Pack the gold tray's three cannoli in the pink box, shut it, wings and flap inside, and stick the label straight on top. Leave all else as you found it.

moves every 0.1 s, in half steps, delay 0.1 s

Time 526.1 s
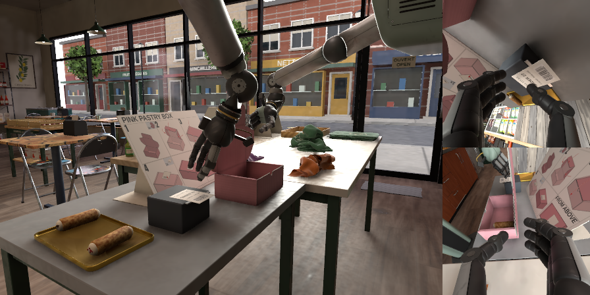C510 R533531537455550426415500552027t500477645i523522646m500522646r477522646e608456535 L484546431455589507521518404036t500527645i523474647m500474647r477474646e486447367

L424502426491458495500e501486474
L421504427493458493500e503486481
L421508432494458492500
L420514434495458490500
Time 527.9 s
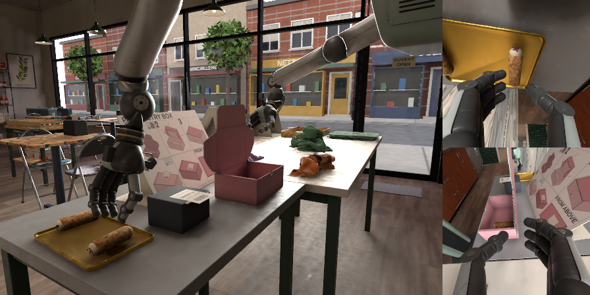C510 R533531537455550426415500552027t500477645i523522646m500522646r477522646e608456535 L443559395482594471585500447036t500527645i523474647m500474647r477474646e487448365

hold
L503496500
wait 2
L501514501500498500500t500503500i500497500m500497500r500497500
L499532501500494500500
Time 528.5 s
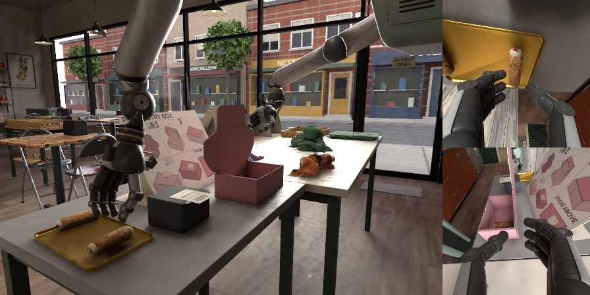C510 R533531537455550426415500552027t500477645i523522646m500522646r477522646e608456535 L443559396482594471585500448036t500527645i523474647m500474647r477474646e487448365

L497542500
L499542499
L500536497e501518525
L503524497
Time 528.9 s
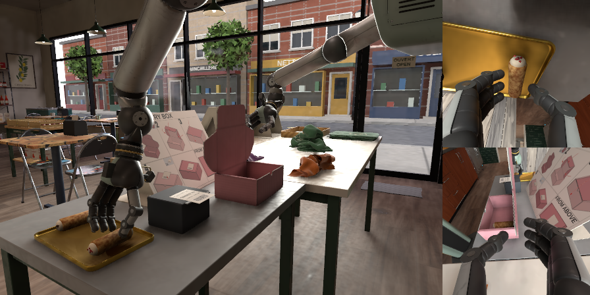C510 R533531537455550426415500552027t500477645i523522646m500522646r477522646e608456535 L442568395483594470586499450041t500530645i523471647m500471647r477471646e488453369

L503510500
hold
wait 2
Lt500497500i500504500m500504500r500503500
Lt500495500i500505500m500506500r500504500
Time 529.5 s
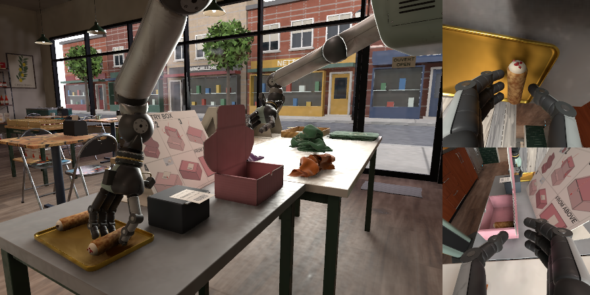C510 R533531537455550426415500552027t500477645i523522646m500522646r477522646e608456535 L442571395483594470586500450041t500530645i523471647m500471647r477471646e488455371

Li500505500r500504500
Lt500495500i500505500m500506500r500504500
Lt500495500i500505500m500506500r500504500
Lt500495500i500505500m500506499r500504500
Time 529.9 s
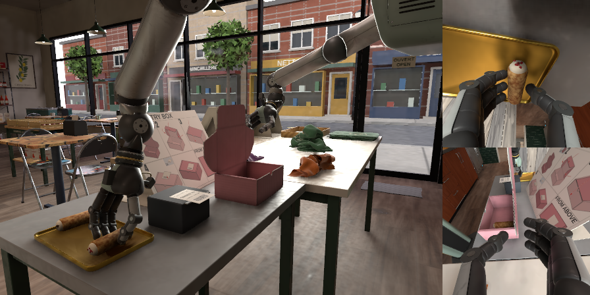C510 R533531537455550426415500552027t500477645i523522646m500522646r477522646e608456535 L442571395483594470586500450030t500525645i523477647m500478647r477476646e488454371

Lt500500501i500505500m500501499r500504500
Lt500501500i500501500r500504501
Lr500504501
Lr500505500
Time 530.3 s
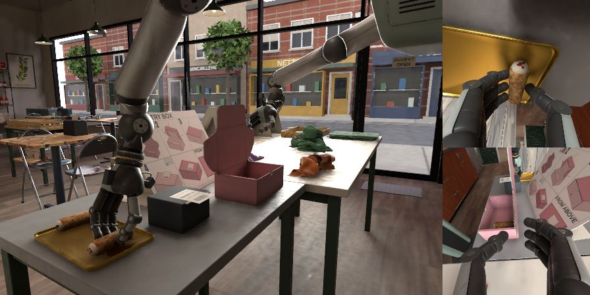C510 R533531537455550426415500552027t500477645i523522646m500522646r477522646e608456535 L442571395483594470586500450028t500525645i523480647m500479647r477480647e488454371

Lr500506499
Lt500495499i500503499m500501500r500502499
Lt500489497i500506498m500504499r500503498
Lt500484494i500508497m500507498r500505497
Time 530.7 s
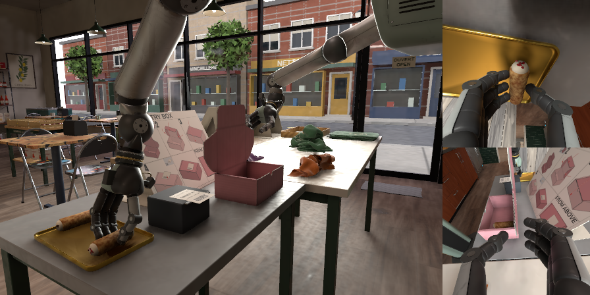C510 R533531537455550426415500552027t500477645i523522646m500522646r477522646e608456535 L442571395483594470586500450028t500525645i523480647m500480646r477483647e488454371

L503486500t500484495i500508498m500507498r500507498
L503468500t500486495i500509497m500508498
L510446504500508503500
L525428509499524507500
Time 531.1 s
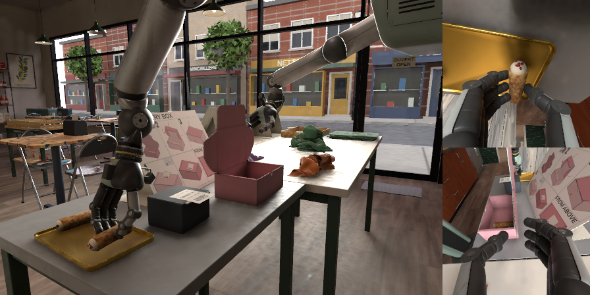C510 R533531537455550426415500552027t500477645i523522646m500522646r477522646e608456535 L442567396483594471586500449023t500521644i523481646m500480646r477484646e487453370

L545424519499536510500i500509497m500508497
L564430530498540511500
L576440541498542511500
L582450552499542510500e498484496
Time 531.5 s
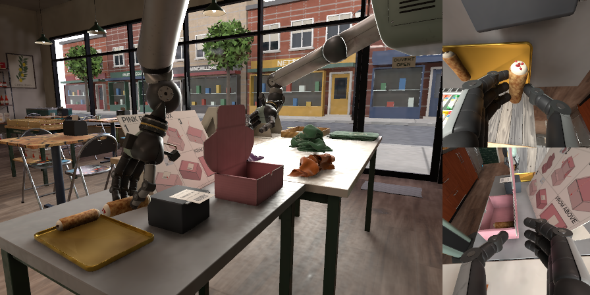C510 R533531537455550426415500552027t500477645i523522646m500522646r477522646e608456535 L453551401468592477569506428023t500521644i523481646m500480646r477485646e488445358

R504498498 L584464559500540508500e495492517
L584472565500538508500
L583482563500536508500
L583486569502536507500e485500565
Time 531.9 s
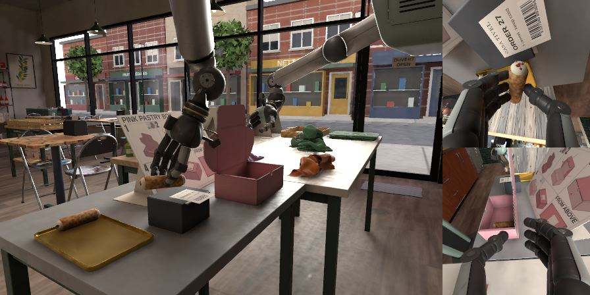C510 R533531537455550426415500552027t500477645i523522646m500522646r477522646e608456535 L470544415456589489543510410023t500521644i523481646m500480646r477485646e487443359

L578492569502536504500e483484582
L577494576501536501500e484480593
L574498577501534499500e493488592
L572500578501534499500e501500589
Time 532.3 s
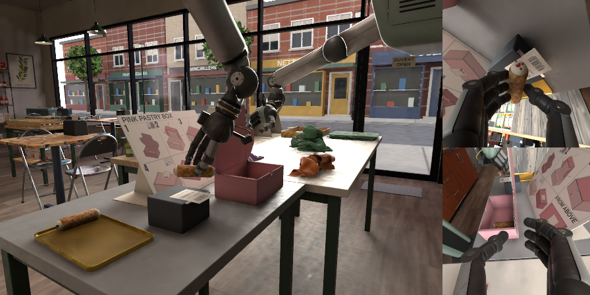C510 R533531537455550426415500552027t500477645i523522646m500522646r477522646e608456535 L487543431453588503517512402023t500521644i523481646m500481646r477485646e484441375

L570500578500532497500
L568502577498532496500
L567502581498532496500e513508579
L566502585497532495500e518486594
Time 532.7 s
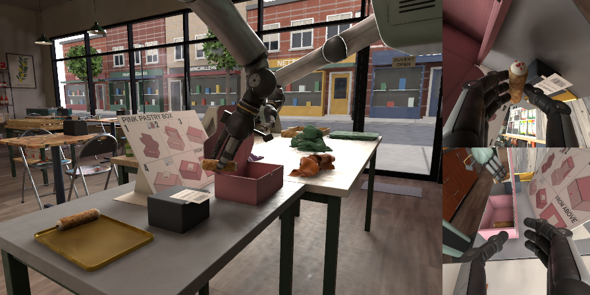C510 R533531538455550426415500552027t500477645i523522646m500522646r477522646e608456535 L501544449457589514493512401023t500521644i523481646m500481646r477485646e485443393

L562500587494532495500e522484592
L560500586493532496500e526494582
L562500587491532495500
L559502584488534495500
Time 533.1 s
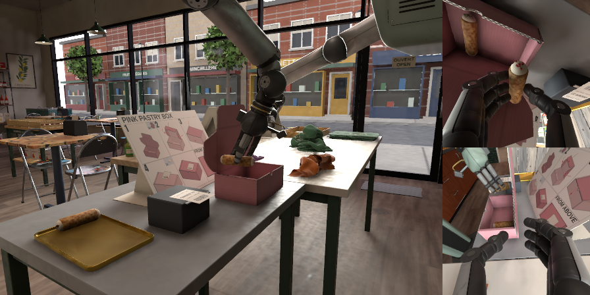C510 R533531538455550426415500552027t500477645i523522646m500522646r477522646e608456535 L515544468464591519469508405023t500521644i523481646m500481646r477485646e490441413

L545516570487532496500
L527534548489528498500
L507550525493518499500
L496560510499508499500
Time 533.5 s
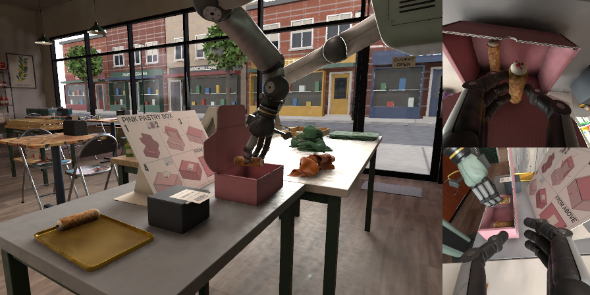C510 R533531538455550426415500552027t500477645i523522646m500522646r477522646e608456535 L523550482470594517449500414023t500521644i523481646m500480646r477485646e497444426

L492562503t500488496m500509497
L493558499
L499552499
L503548503
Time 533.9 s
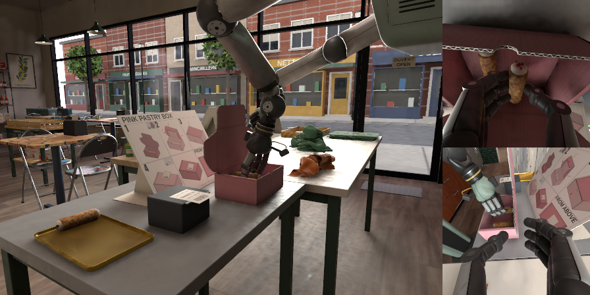C510 R533531538455550426415500552027t500477645i523522646m500522646r477522646e608456535 L521564484471594517448500415023t500521644i523481646m500481646r477485646e499452427

L509534511
L515518519
L518506524
L517502523
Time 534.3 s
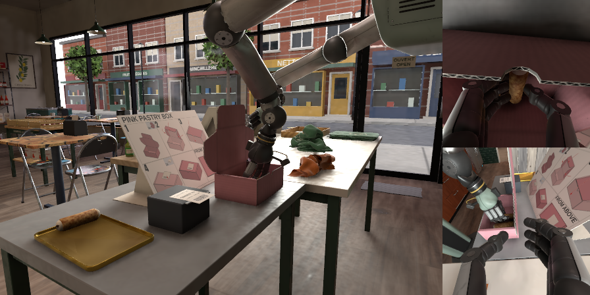C510 R533531538455550426415500552027t500477645i523522646m500522646r477522646e608456535 L524570487471594518448500415023t500521644i523481646m500481646r477485646e503457429

L512500516
hold
L503498500
L501498499
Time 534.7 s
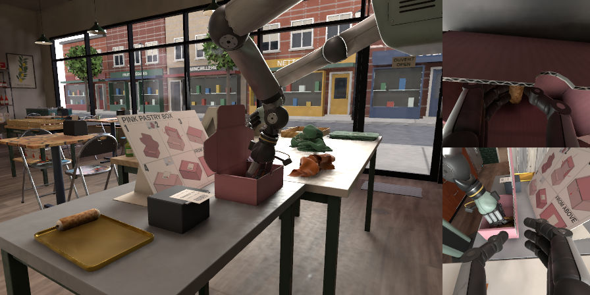C510 R533531538455550426415500552027t500477645i523522646m500522646r477522646e608456535 L525571490471594518448500415023t500521644i523481646m500481646r477485646e506459432

hold
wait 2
L498500496
hold
hold
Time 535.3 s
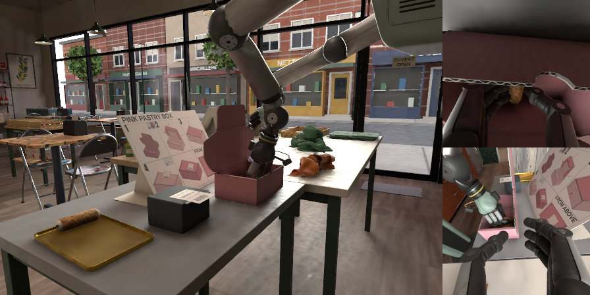C510 R533531538455550426415500552027t500477645i523522646m500522646r477522646e608456535 L525571490471594518448500415023t500521644i523481646m500481646r477485646e506459431

hold
Lt500494498i500504499m500505498r500502499
Lt500501500i500501500m500500501r500501500
Li500499500m500499500r500499500
Lm500499500
Lt500500499i500499499m500499499r500498500
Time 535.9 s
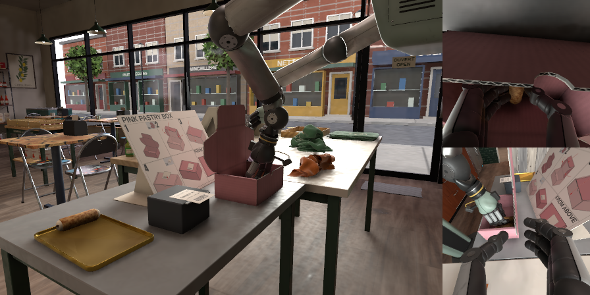C510 R533531538455550426415500552027t500477645i523522646m500522646r477522646e608456535 L525571490471594518448500415026t500523645i523481647m500480647r477484646e505459431

Li500499500m500499500r500498500
Lt500504500i500495500m500495500r500495500
Lt500504500i500495500m500495500r500495500
Li500497500m500495500
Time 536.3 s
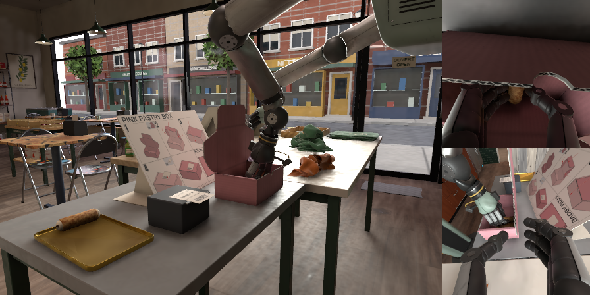C510 R533531538455550426415500552027t500477645i523522646m500522646r477522646e608456535 L525571490471594518448500415029t500524644i523479646m500478646r477482646e505459431

Lt500501500m500498500r500499500
L501486499
L501464499t500498500m500501500
L503440497t500499500i500499500r500497500e487466502
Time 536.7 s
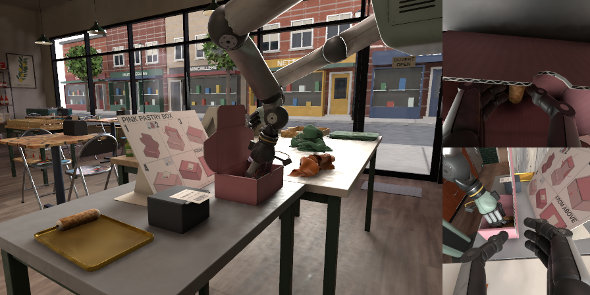C510 R533531538455550426415500552027t500477645i523522646m500522646r477522646e608456535 L525570490471594518448500415036t500527644i523476646m500474646r477478646e505458431

L507418493r500496500e483452504
L506408484501496501500t500501500e481454497
L501412472506488503500m500499500e478454489
L486430450510482504500e473442482
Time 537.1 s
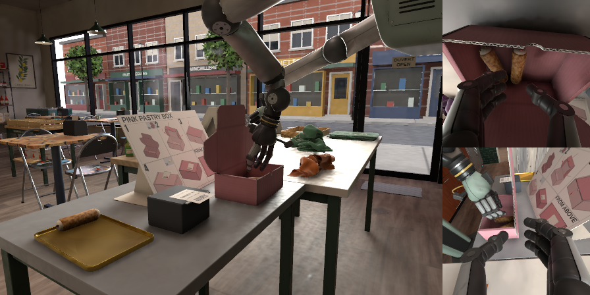C510 R533531538455550426415500552027t500477645i523522646m500522646r477522646e608456535 L526554489471594518448501414034t500526644i523475646m500475646r477475646e501449431

L469458424514476505500e465456461
L454478408516474506500e460480437
L448488402513474506500e460494427
L444492410513474506500e466496424
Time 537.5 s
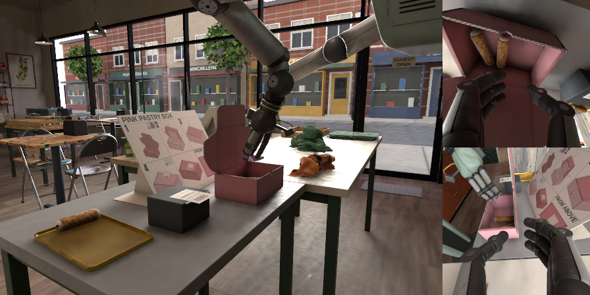C510 R534531538455550426415500552027t500477645i523522646m500522646r477522646e608456535 L520543474464591523463509407036t500527644i523475646m500474646r477475646e494440422

L440496411513472506500
L437498417513470506500
L430502422512468508500
L424504429510466506500
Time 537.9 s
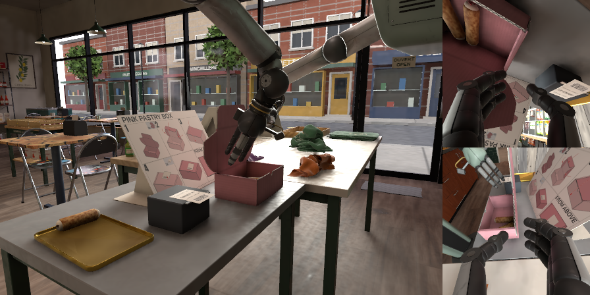C510 R533531537455550426415500552027t500477645i523522646m500522646r477522646e608456535 L507542455455586523483517403036t500527644i523475646m500474646r477475646e487440403

L417506437509466505500
L413506447510466504500
L410508454509466502500
L404508463506468500500
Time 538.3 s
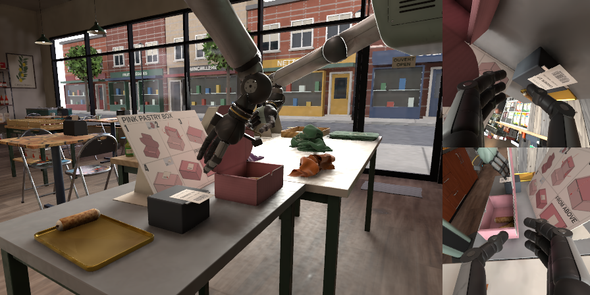C510 R533531537455550426415500552027t500477645i523522646m500522646r477522646e608456535 L488544441447583517507524403036t500527644i523475646m500474646r477475646e484440383

L403508470505468497500e500488457
L401508476505470497500e501490472
L400510477505470494500e500492482
L401510479505472494500e501498490
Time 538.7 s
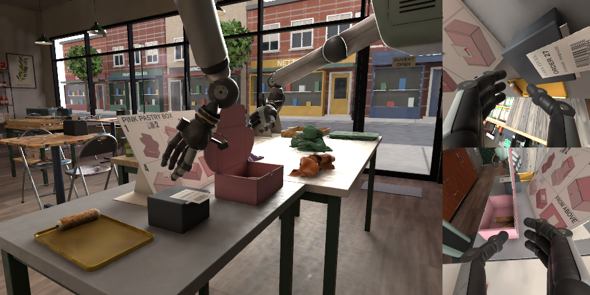C510 R533531537455550426415500552027t500477645i523522646m500522646r477522646e608456535 L466546434445583506531528409036t500527644i523475646m500474646r477475646e484438372

L400510480505474494500e500502497
L398512479504474493500e499504516
L398512479504474493500
L401514479504474493500
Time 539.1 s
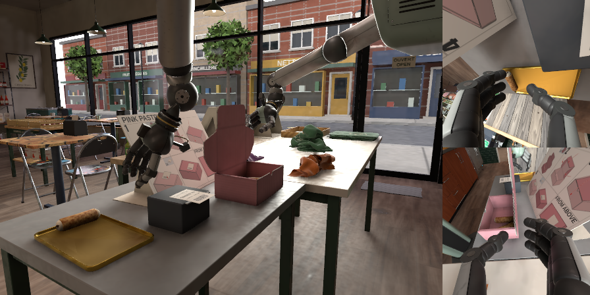C510 R533531537455550426415500552027t500477645i523522646m500522646r477522646e608456535 L443549429449586498551528419036t500527644i523475646m500474646r477475646e484438371

L405516477504474493500
L417518479504476493500
L429520480504478493500
L450520484503480494500
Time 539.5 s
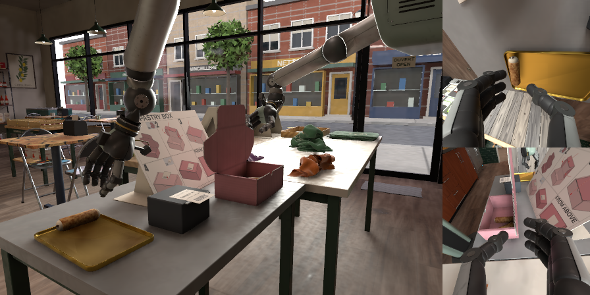C510 R533531537455550426415500552027t500477645i523522646m500522646r477522646e608456535 L422554424456589491567526431036t500527644i523475646m500474646r477475646e484442379

L471518490501482496500
L486514495500488497500
hold
hold
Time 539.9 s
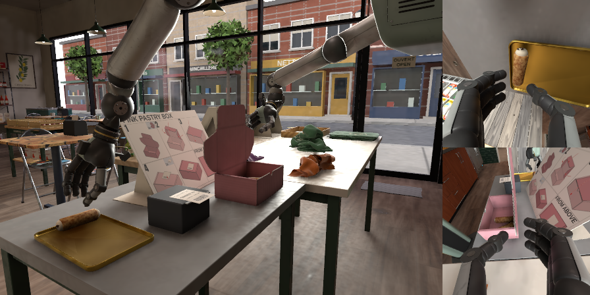C510 R533531537455550426415500552027t500477645i523522646m500522646r477522646e608456535 L414559421461591487577524440036t500527644i523475646m500474646r477475646e486448388

hold
hold
hold
L503496500
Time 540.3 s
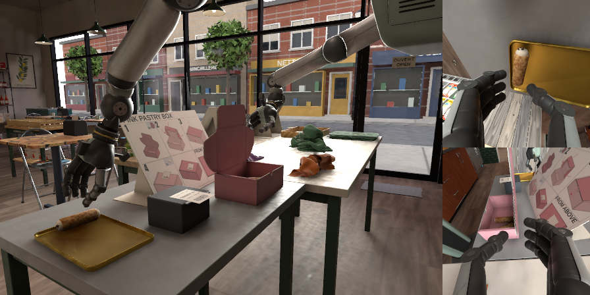C510 R533531537455550426415500552027t500477645i523522646m500522646r477522646e608456535 L414559421461591487577524441036t500527644i523475646m500474646r477475646e486448388

hold
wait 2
L503514500503500503500t500504500i500496500m500497500r500496500
L501532501505502507500
L501542499505502507500e509528516
